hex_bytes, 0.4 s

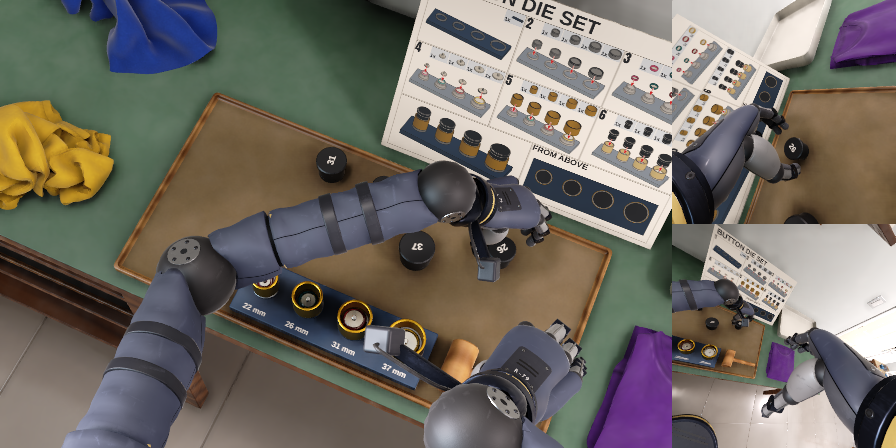R 156 926 245, 0 100 0, 65 0 76, 96, tips 15 -12 123, 21 106 124, 4 106 125, -13 107 122, -28 104 102. L 228 1254 530, -1 100 -1, -95 -1 -33, 58, tips 15 -10 124, 24 -84 125, 6 -83 125, -10 -40 66, -22 -39 59. Camera 1321, 0 91 41, 100 0 0

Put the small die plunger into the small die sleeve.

8008018008008008000008008008008008008008008008008008008008008008007FA7EF82B80080080064F800800800800800800800800800800800800800800800
